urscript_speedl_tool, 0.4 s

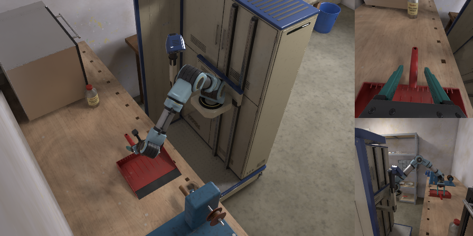R -218 1395 1049, -40 68 61, 83 -1 56, 58. Camera 1458, 0 75 66, 100 0 0

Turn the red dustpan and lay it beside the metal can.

speedl(in_tool([-0.020, -0.002, 0.050, 0.00, 0.00, 0.00]), a=5)
rq_move(89)
